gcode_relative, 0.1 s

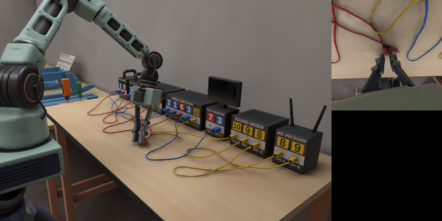R 404 19 31, -29 -10 -95, 33 -95 0, 17. Base. Camera -70 -751 415, 59 75 -30, 79 -61 0

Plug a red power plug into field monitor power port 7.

G91 G1 X-0.1 Y0.0 Z-1.8 A0.2 B-0.1 C0.0 S22.9
